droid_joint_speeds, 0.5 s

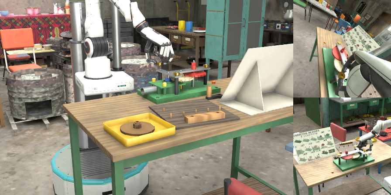R joints -16 -10 127 25 46 -76, 466 222 113, -1 0 -100, 57 82 -1, 11, tips 25 43 155, 25 87 156, 9 64 89, -14 61 79, -31 60 72. Torso joints 405. Base. Camera 1936 -417 440, -89 34 -29, 36 93 -1

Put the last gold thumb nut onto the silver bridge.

[0.00, 0.01, 0.00, 0.02, -0.01, -0.03, 1.00, 0.000, 0.000, 0.000, 0.000, 0.000, 0.000, 0.000, 0.000, 0.000, 0.000, 0.000, 0.000, 0.000, 0.000, 0.000, 0.000, 0.000, 0.000, 0.000]
